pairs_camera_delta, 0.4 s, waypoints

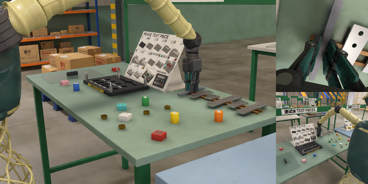R 262 -20 1630, 3 96 27, 60 20 -77, 16. Base. Camera 466, -3 -96 -27

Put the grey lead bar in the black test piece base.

position x=-1 y=-3 z=-1 grip=-16 | base forward=+0 left=+0 turn_left=+0.0
